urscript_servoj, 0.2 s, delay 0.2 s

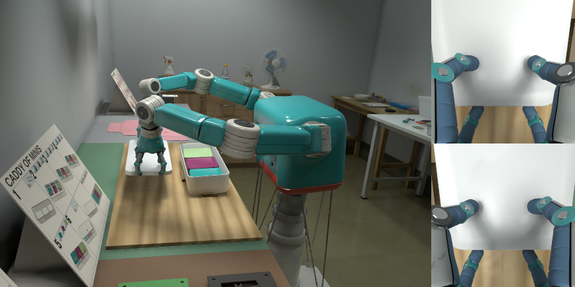R joints 109 41 -93 62 126 -75 82, 597 -110 898, 0 29 -96, 72 -66 -20, 77, tips 0 -44 123, 45 0 123, 0 46 123, -46 0 124. L joints 94 51 -67 69 -74 88 -93, 589 194 897, 1 -28 -96, -68 -70 20, 77, tips 0 45 124, 44 0 123, 0 -45 123, -46 0 124. Torso joints 284. Base. Camera 569 1295 1323, -17 -94 -30, -99 16 5
servoj([1.9037, 0.7103, -1.6268, 1.0737, 2.1942, -1.3123, 1.4345]) # right
rq_move(100) # right
set_thumb([0.000, -0.044, 0.123]) # right
set_index([0.045, 0.000, 0.123]) # right
set_middle([0.000, 0.046, 0.123]) # right
set_ring([-0.046, 0.000, 0.124]) # right
servoj([1.6337, 0.8850, -1.1736, 1.2119, -1.2869, 1.5296, -1.6243]) # left
rq_move(100) # left
set_thumb([0.000, 0.045, 0.124]) # left
set_index([0.044, 0.000, 0.123]) # left
set_middle([0.000, -0.045, 0.123]) # left
set_ring([-0.046, 0.000, 0.124]) # left
set_torso([0.284])
set_base([0.000, 0.000, 0.0000])

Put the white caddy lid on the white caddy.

servoj([1.9709, 0.9236, -1.6220, 1.5410, 2.1594, -1.2080, 1.6777]) # right
rq_move(104) # right
set_thumb([0.000, -0.045, 0.123]) # right
set_index([0.044, 0.000, 0.123]) # right
set_middle([0.000, 0.044, 0.123]) # right
set_ring([-0.042, 0.000, 0.124]) # right
servoj([1.6012, 1.0752, -1.1201, 1.6359, -1.2414, 1.4886, -1.3832]) # left
rq_move(102) # left
set_ring([-0.044, 0.000, 0.124]) # left
